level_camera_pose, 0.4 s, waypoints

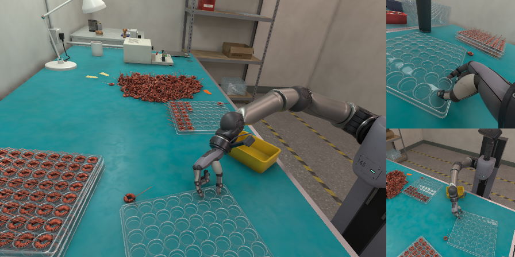R 89 434 436, 18 81 -55, -95 0 -31, 22, tips 13 14 105, 13 60 105, 5 37 57, -8 35 50. Camera 449, 5 49 87, 99 -11 0
R522608359518581445405500469022t500500500i500500500m500500500r500500500

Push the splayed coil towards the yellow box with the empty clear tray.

R520608362514581443403501477007t500508499i500495499m500500499r500500499
